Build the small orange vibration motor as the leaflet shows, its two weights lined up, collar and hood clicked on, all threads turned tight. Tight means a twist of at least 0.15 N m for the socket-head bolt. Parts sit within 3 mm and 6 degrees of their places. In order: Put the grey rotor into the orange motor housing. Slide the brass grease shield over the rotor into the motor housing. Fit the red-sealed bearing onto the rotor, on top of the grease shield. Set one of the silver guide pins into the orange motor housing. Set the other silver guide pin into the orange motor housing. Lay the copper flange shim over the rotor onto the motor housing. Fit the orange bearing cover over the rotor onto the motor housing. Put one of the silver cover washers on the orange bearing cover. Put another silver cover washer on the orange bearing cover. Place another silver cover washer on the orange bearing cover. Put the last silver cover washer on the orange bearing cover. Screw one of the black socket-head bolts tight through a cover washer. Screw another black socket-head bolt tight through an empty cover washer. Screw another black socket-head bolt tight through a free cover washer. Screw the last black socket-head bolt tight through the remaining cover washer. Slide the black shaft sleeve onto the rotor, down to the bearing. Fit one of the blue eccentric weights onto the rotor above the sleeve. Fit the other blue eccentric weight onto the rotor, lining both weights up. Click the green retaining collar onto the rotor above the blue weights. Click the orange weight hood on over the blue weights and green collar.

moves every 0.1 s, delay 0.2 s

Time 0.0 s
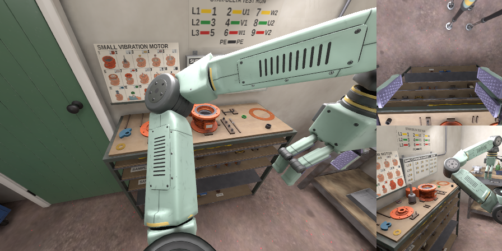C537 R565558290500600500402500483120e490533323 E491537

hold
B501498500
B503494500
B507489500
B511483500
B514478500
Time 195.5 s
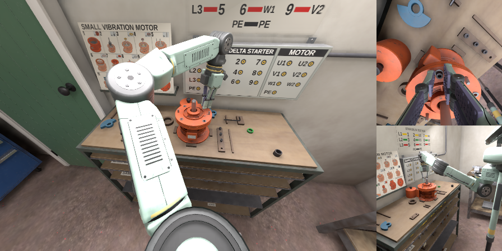C543 R520583378487599490568501427016e469535318 E509543

R500500499507443506500
R500500500508443506500e499503501
R500499500508444506500
R501501500507444506500e501500500
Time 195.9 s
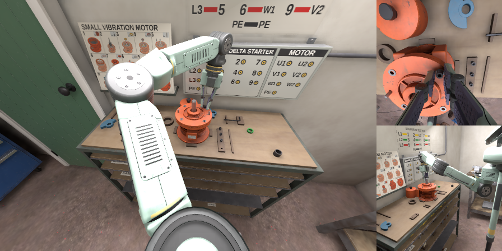C543 R520583378487599489599513505016e468535318 E509543

R501500499507444506500e501500501
R500500499508444506500e499502501
R500500500508443507500e500500500
R501500500507443506500e502498500
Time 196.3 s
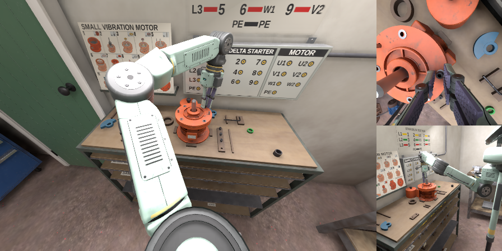C543 R520583378487599489561516578016e468535318 E509543

R501500500508443506500e501500500
R500500500507447506500
R500500500504466504500
hold
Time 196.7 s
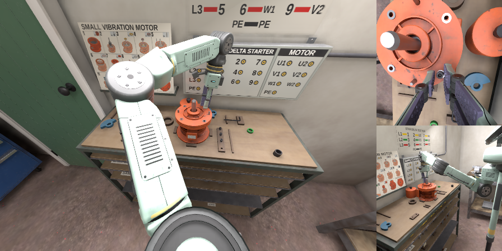C543 R520582378487599489480508598016e469534317 E509543

hold
R500500500500500500500
hold
hold
hold
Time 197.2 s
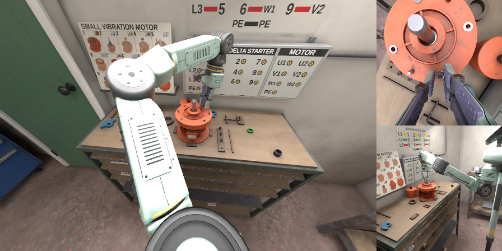C543 R521582378487598489461505592016e470533317 E509543

R500501500500504499492
R500501500497522497500
R499500500494541496500
R499500499493550495500
R499500499493553494500
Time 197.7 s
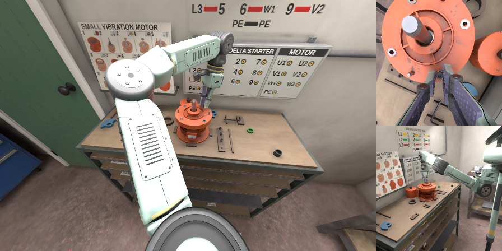C543 R520583378487599489482509598011e469535318 E509543

R499500500492552494496
R499500500492553494504
R500500500492553495500
R500500500493552495500
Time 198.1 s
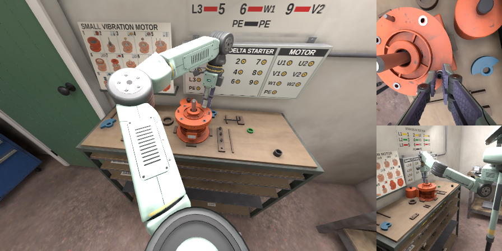C543 R520582378487599489558517580011e467540320 E509543

R500501500492552494500
R500501500492553494500e499505502
R500501500492552495500
R500501500492553495500e501502501
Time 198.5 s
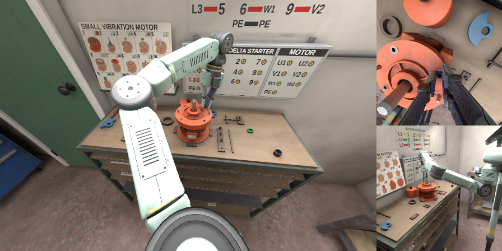C543 R520582378487599489598514513010e467544322 E509543

R500501500492553494500e501497499
R500501500492553494490
R500501500492552494500e500503502
R500501500492553494500e500497499
